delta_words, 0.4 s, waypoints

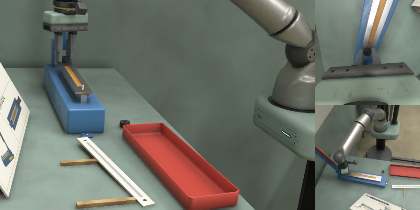R -224 317 1329, 0 100 0, -76 0 -65, 24. Camera 422, 3 31 95, 100 -9 0

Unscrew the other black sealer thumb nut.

R up 4 ccw 47 close 23
